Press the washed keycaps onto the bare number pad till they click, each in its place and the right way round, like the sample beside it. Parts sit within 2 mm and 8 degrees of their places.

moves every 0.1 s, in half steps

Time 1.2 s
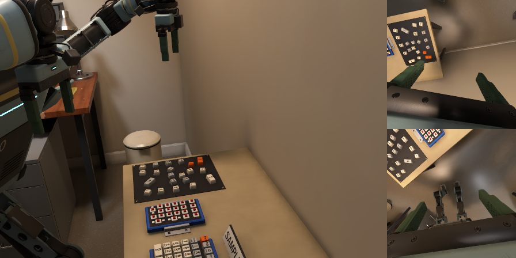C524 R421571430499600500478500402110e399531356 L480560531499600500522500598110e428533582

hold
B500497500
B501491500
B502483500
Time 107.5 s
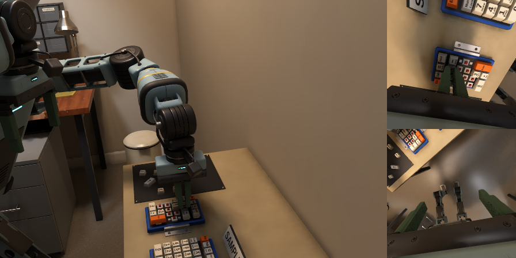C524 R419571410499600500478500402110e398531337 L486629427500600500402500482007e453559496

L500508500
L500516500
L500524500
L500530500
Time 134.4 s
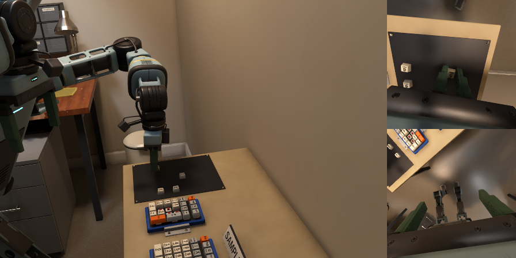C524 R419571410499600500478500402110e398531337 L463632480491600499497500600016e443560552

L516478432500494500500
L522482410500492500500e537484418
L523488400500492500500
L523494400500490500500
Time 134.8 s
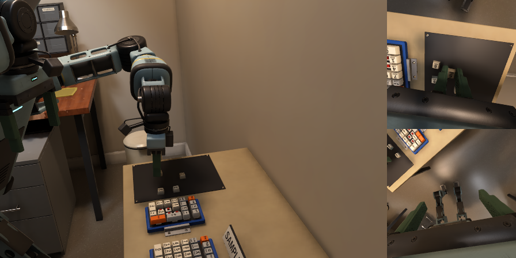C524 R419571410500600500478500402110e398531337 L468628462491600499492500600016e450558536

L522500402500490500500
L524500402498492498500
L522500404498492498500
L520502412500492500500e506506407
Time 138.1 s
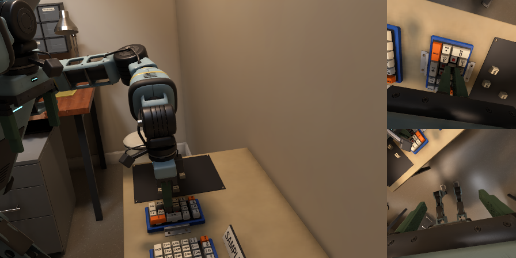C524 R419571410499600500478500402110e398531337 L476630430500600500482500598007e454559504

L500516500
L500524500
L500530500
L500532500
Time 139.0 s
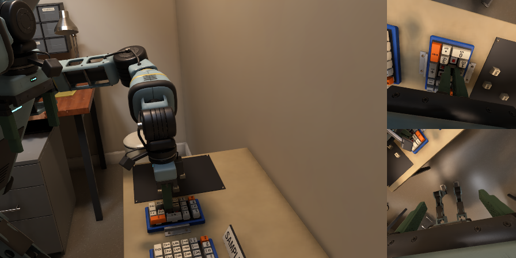C524 R419571410499600500478500402110e398531337 L476631430500600500482500598007e454560504

L501484516497500510500
L503484536496500518500
L506492564497500514500
L507498582
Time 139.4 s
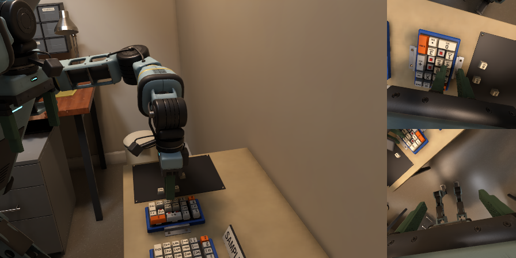C524 R419571410500600500478500402110e398531337 L477628440491600498482500598023e454560511

L505506586500498500500e495492577
L505512580
L505516562
L504518544
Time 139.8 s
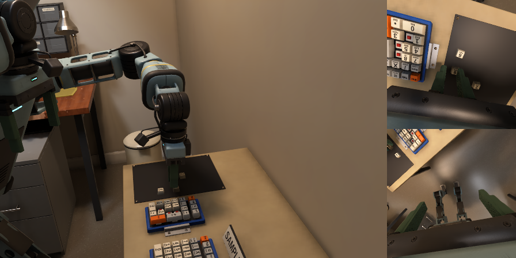C524 R419571410499600500478500402110e398531337 L478631456491600498481500598023e453560526

L502512522
hold
hold
L500518500
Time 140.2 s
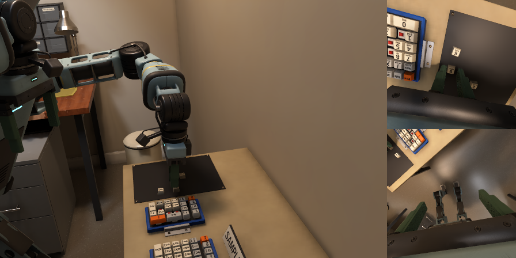C524 R419571410499600500478500402110e398531337 L479632457491600498481500598023e452561528

L500534500
L500528500
L500510500
hold
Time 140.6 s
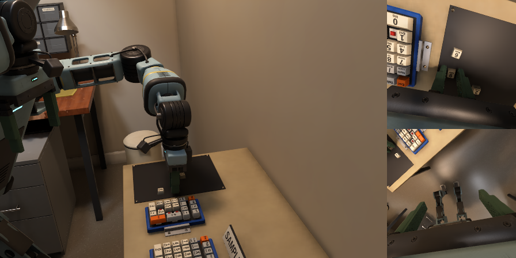C524 R419571410499600500478500402110e398531337 L478637457491600498481500598023e453563528

hold
L500500500500500500492
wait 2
L500500500500500500496
hold
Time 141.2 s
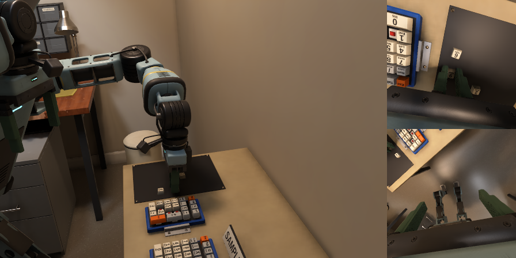C524 R419571410499600500478500402110e398531337 L478637457491600498481500598017e453563528

hold
L500496500
L500484500
L502470496
L502466480
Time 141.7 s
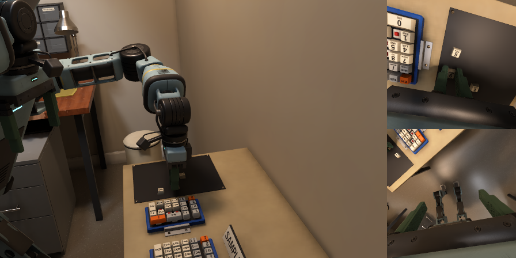C524 R419571410499600500478500402110e398531337 L479634457491600498481500598016e453562528

L502472458
L504478429
L506484407e508492411
L505490399
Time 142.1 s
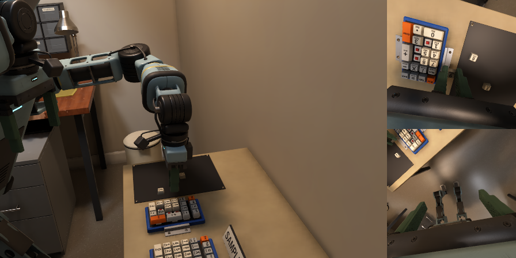C524 R419571410499600500478500402110e398531337 L479628443491600498481500598016e454560515

L506496407500502500500
L502502428
L502502450
L502500476
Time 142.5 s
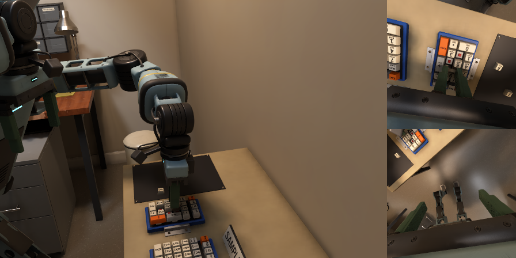C524 R419571410499600500478500402110e398531337 L480628427490600499482500598016e453562498

hold
hold
hold
hold
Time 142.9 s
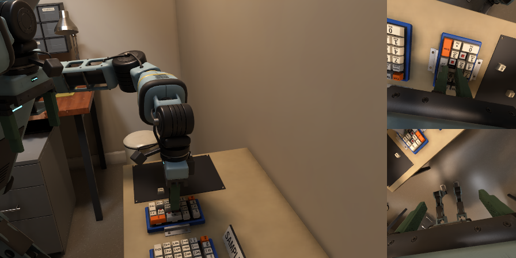C524 R419571410499600500478500402110e398531337 L480628426491600498482500598016e453562498

L500508500
L500516500
L500514498
L500506498500500500510
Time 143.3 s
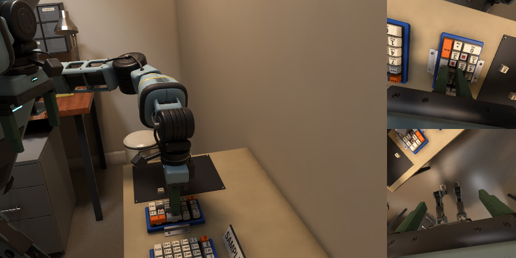C524 R419571410499600500478500402110e398531337 L480630426490600498482500598016e453563497

L500502500500500500506
hold
hold
L502500500500500498500
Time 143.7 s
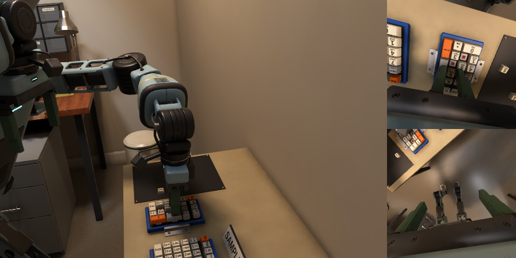C524 R419571410499600500478500402110e398531337 L480631426491600498482500598022e453563497

L506496501501500490500
L510492501502500482500
L508492501503500486500
hold
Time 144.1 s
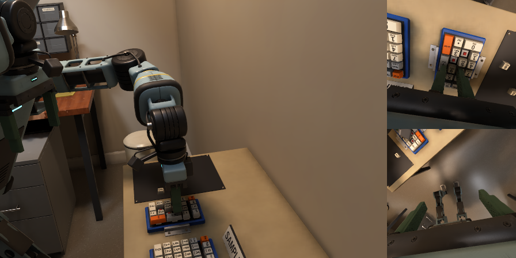C524 R419571410499600500478500402110e398531337 L481629427500600500482500598022e453561498

hold
L500500498500500500486
hold
hold
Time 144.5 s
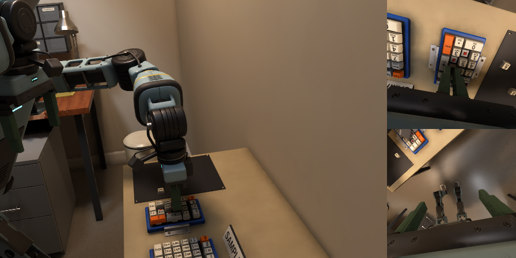C524 R419571410499600500478500402110e398531337 L481629426500600500482500598007e453561498

hold
L500502500
L500508500
L500516502
L500524500
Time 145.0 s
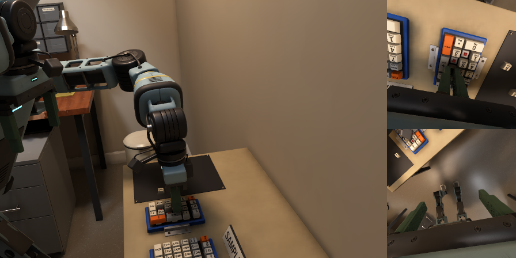C524 R419571410499600500478500402110e398531337 L481631426500600500482500598007e453561498

L500532500
L500532500
L500532502
hold
hold
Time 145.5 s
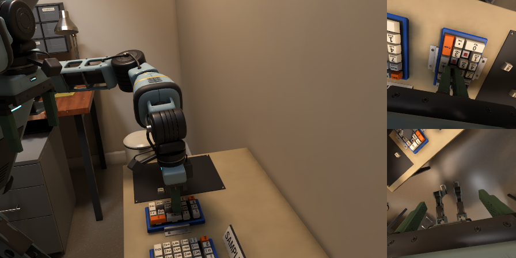C524 R418571410500600500478500402110e398531337 L481631426500600500482500598007e453562498

L500510502
L500490504500500502515
L500484518497500510500
L501484538496500518500
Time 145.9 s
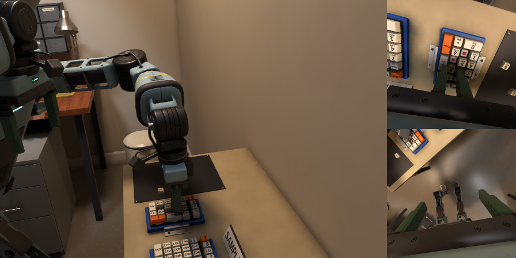C524 R419571410499600500478500402110e398531336 L481629427497600499482500598022e454561499

L502492566497498514500e505498560
L501496584e503486580
L500496592
L500498594
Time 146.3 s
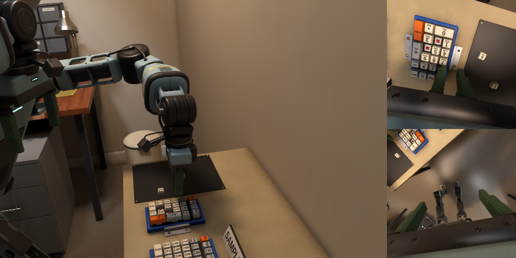C524 R419571410499600500478500402110e398531337 L482628444491600498481501598022e454560515

L502500594500498502500
L502502592
L502508588502498500500
L501514584e480498568
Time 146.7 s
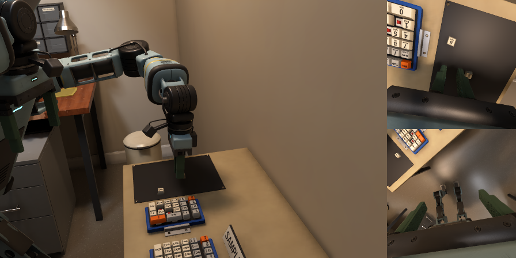C524 R419571410499600500478500402110e398531337 L482629464491600498480500598022e451560533

L500518564
L502518544
L500514522
hold
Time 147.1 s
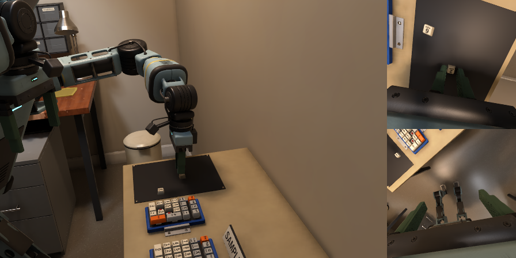C524 R419571410499600500478500402110e398531336 L483632475491600498480500598022e448561541

hold
hold
L500518500
L500534500
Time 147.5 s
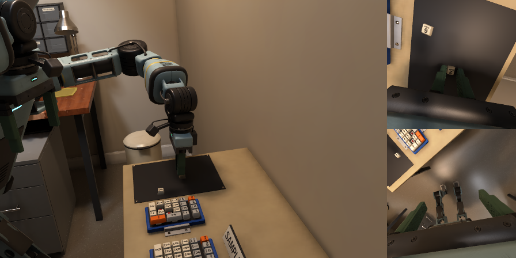C524 R419571410499600500478500402110e398531336 L482634475491600498480500598022e448561541

L500528500500498500500
hold
hold
L500500500500500500492
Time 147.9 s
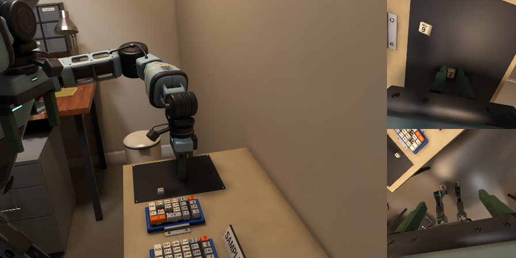C524 R419571410499600500478500402110e398531337 L483637475491600498479500598022e449563541

hold
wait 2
L500498500500500500497
L500484500
L500470498
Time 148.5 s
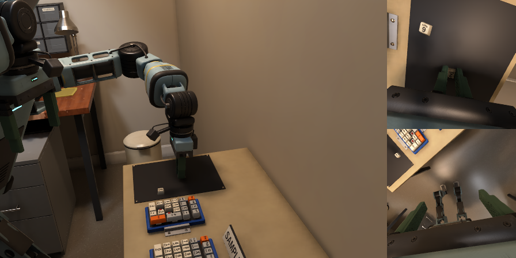C524 R419571410499600500478500402110e398531337 L483635475491600498479500598016e449563541

L495468484
L489472465
L485478439500502500500
L479484420e517488442
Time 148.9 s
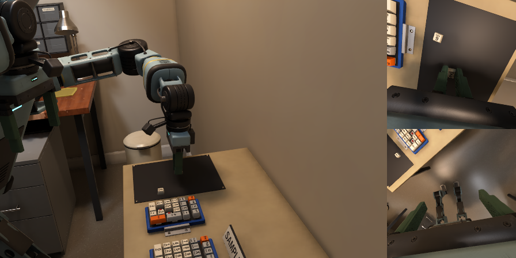C524 R419571410499600500478500402110e398531337 L481630469491600498479500598016e450560536

L476490412500502500500e518490430
L476492412e514494433
L476496412498502500500e512496429
L474500414
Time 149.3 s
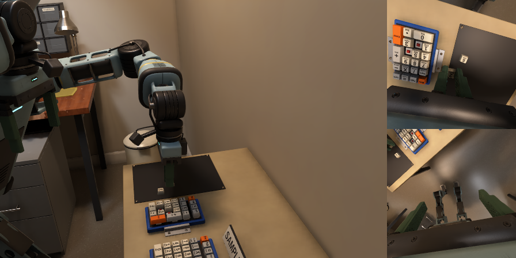C524 R419571410499600500478500402110e398531337 L475628448491600498481500598016e453559521

L479500416500502500500
L479504422
L483504439
L488504459
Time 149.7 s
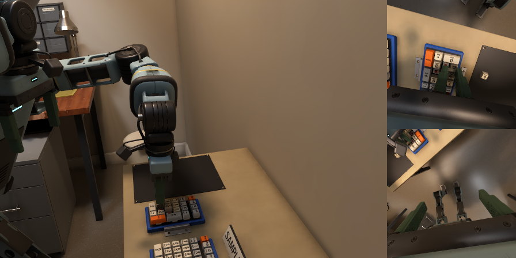C524 R419571410499600500478500402110e398531337 L471628432491600499482500598016e454560507

L494502480
hold
hold
hold
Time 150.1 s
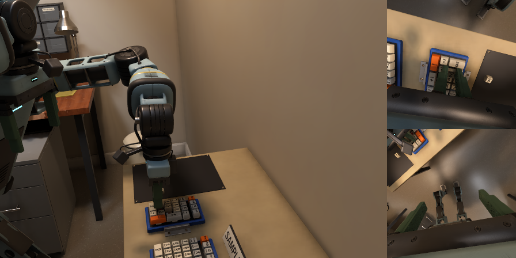C524 R419571410499600500478500402110e398531337 L470628429491600498481500598016e454560504

hold
L500508500
L502514500
L502514500500502500500
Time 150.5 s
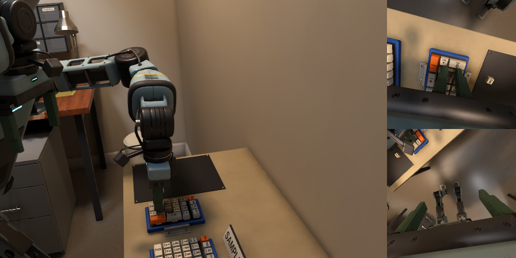C524 R419571410499600500478500402110e398531337 L470630429491600498482500598016e454561504

L500506500500502500506
hold
hold
hold
L502500500500500498500
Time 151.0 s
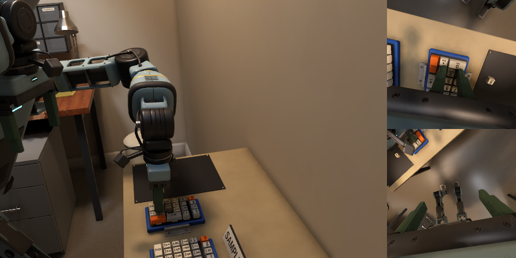C524 R419571410499600500478500402110e398531337 L470631429491600498482500598022e454561504

L506496499501500490500
L508492501502500482500
L506492501503500486500
hold
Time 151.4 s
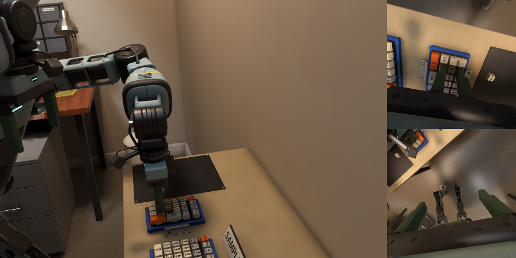C524 R419571410499600500478500402110e398531337 L471629430500600500482500598022e454559504

hold
L500500500500500500486
hold
hold
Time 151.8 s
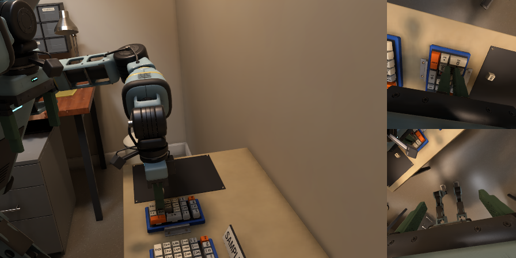C524 R419571410499600500478500402110e398531337 L471629430500600500482500598007e454559504

hold
L500502500
L500508500
L500516500
L500524500
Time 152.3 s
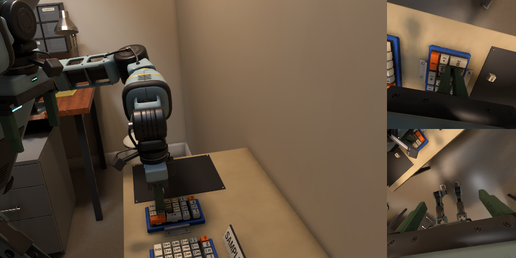C524 R419571410499600500478500402110e398531337 L471631430500600500482500598007e454559504

L500532500
L500532500
hold
hold
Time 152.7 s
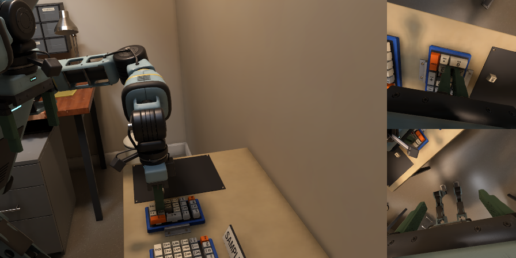C524 R418571410500600500478500402110e398531337 L471631430501600500482500598007e454560504

L500510500500500502497
L500490504500500504516e499488506
L497484516497502510500
L495486535495504516500
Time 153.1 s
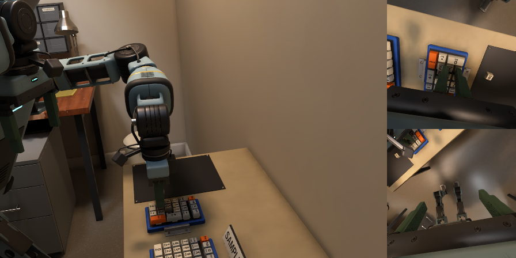C524 R419571410499600500478500402110e398531336 L471629432495600499483500599022e454558506

L491492561497506514500
L491496579501510506500
L489506585500510502500
L489514579500510500500
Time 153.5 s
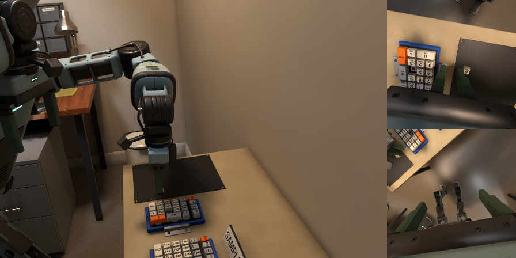C524 R419571410499600500478500402110e398531337 L469629448490600499490500599023e453559521

L491518561500508500500
L494518541500506500500
L498512520e496498518
L501504506
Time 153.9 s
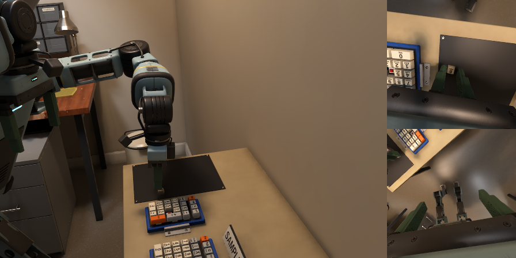C524 R419571410499600500478500402110e398531336 L468632456491600499493501600023e452560530

hold
hold
L500518500
L500532500
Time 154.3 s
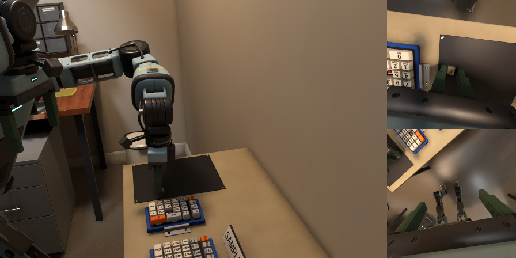C524 R419571410499600500478500402110e398531337 L468633456491600499493501600023e452560530

L500526500
L500510500
hold
hold
L500500500500500500491
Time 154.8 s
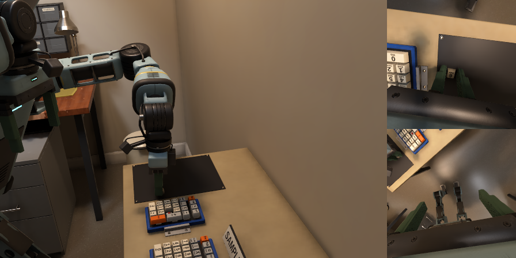C524 R419571410499600500478500402110e398531337 L468637456491600499493500600023e452562529

hold
hold
hold
L500498500
L500484500500500500496
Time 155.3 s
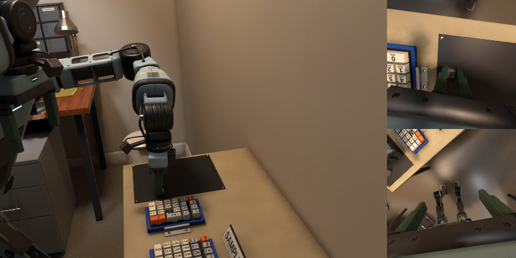C524 R419571410499600500478500402110e398531337 L468637456491600499493500600017e452562529

L502468496
L504466480500498500500
L508472459502496500500
L518480432502492500500
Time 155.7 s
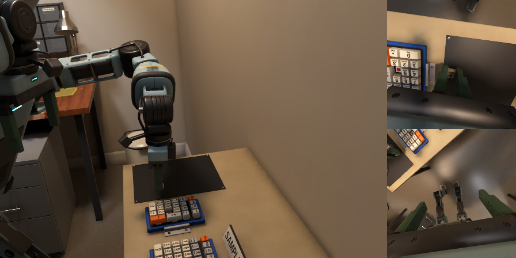C524 R419571410499600500478500402110e398531337 L469630452491600499492500600016e453560526

L524484410500490500500
L524490402500490500500e506502403
L522496410500490500500e500502406
L518500430500492498500
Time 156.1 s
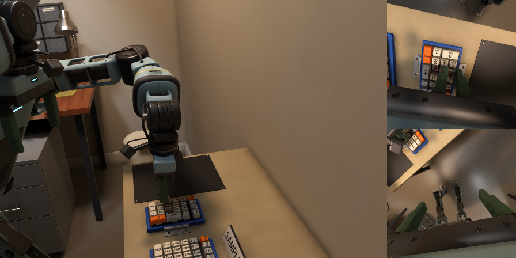C524 R419571410499600500478500402110e398531337 L474628432490600499485499599016e454560505

L514502451498494498500
L506504475
hold
hold
